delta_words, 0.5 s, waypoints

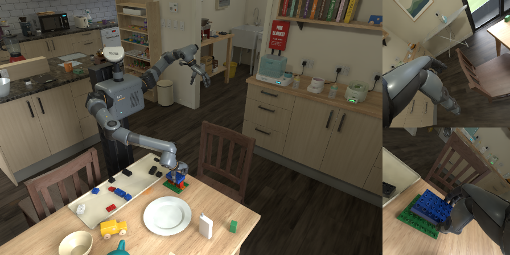R -67 1027 1133, 1 100 0, 62 -1 78, 57, tips 17 7 123, 27 80 124, 6 81 124, -14 43 57. L 57 673 1670, 1 100 -1, -91 1 42, 96, tips 17 13 122, 29 -106 123, 6 -107 125, -18 -107 121. Base. Camera 1106, 0 52 85, 100 0 0

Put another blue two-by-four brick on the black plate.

R left 2 down 4 near 1 tipleft 1 close 15t501522498i500490499m500491499r500500500 L right 3 down 1 near 3 tipaway 0
